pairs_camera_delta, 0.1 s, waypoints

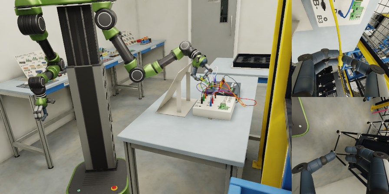R -633 145 1400, 8 98 -21, -2 -21 -98, 20, tips 0 -19 129, 12 18 130, -12 18 131. L 328 -98 1340, 9 97 -22, 82 -20 -54, 5, tips 0 11 128, 12 -11 130, -12 -11 131. Base. Camera 1505, -7 -93 -36

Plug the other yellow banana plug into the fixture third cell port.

R: position x=+0 y=+0 z=+0 rotation rx=-0.1 ry=+0.0 rz=+0.0 grip=+1 thumb thumb_x=+0 thumb_y=+0 thumb_z=+0 index index_x=+0 index_y=+1 index_z=+0 middle middle_x=+0 middle_y=-1 middle_z=+0 | L: position x=-12 y=+18 z=-20 rotation rx=+6.8 ry=+1.1 rz=-2.8 grip=-5 thumb thumb_x=+0 thumb_y=-4 thumb_z=-2 index index_x=+0 index_y=+4 index_z=-2 middle middle_x=+0 middle_y=+5 middle_z=-3 | base forward=+0 left=+0 turn_left=+0.0
